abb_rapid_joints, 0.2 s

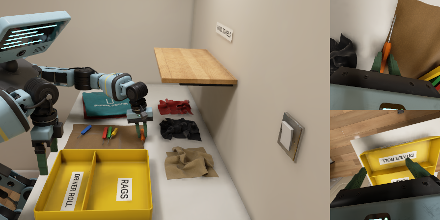R joints 162 81 -100 117 108 -111 39, 393 -420 161, 0 0 -100, 0 100 0, 110. L joints 126 -6 -86 38 82 -87 -47, 684 -4 17, 14 1 -99, -99 1 -14, 19. Torso joints 273. Base. Camera 627 -1196 661, 12 91 -40, 99 -10 5
T_ROB_R: MoveAbsJ [161.9,81.2,-99.9,117.3,107.6,-110.6,38.8], vmax, fine, tool0;
T_ROB_R: g_MoveTo 110.0;
T_ROB_L: MoveAbsJ [125.6,-6.3,-86.5,37.6,81.7,-87.0,-46.8], vmax, fine, tool0;
T_ROB_L: g_MoveTo 18.8;
Set_torso [272.9];
Set_base [0.0,0.0,0.0];

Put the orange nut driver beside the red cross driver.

T_ROB_L: g_MoveTo 14.1;
Set_base [-0.1,0.1,0.0];
